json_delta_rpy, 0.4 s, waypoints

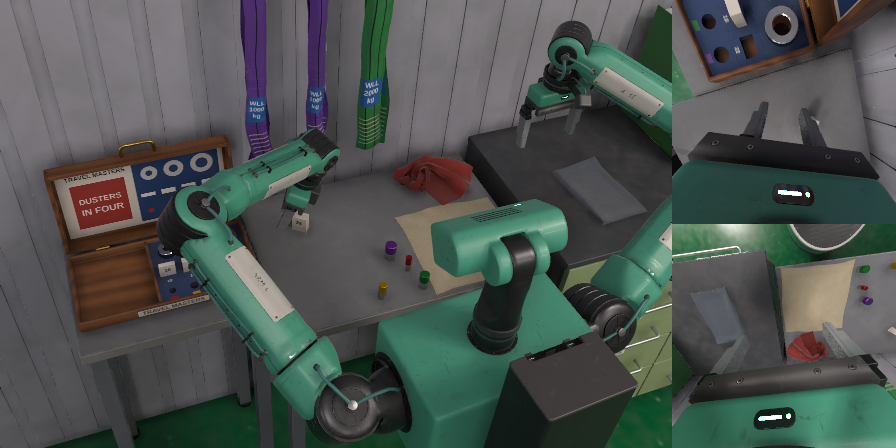R 442 -364 319, 0 0 -100, -1 100 0, 110. L 634 141 89, 16 30 -94, 86 -50 -1, 46. Base. Camera -528 555 1282, 65 -30 -70, -40 -92 3

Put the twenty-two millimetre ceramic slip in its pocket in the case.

{"right": {"position": {"x": 0.0, "y": 0.6, "z": 0.1}, "rotation": {"roll": 0.2, "pitch": -0.1, "yaw": -0.6}}, "left": {"position": {"x": 29.6, "y": -58.4, "z": -24.3}, "rotation": {"roll": -0.1, "pitch": -0.2, "yaw": -9.3}}}
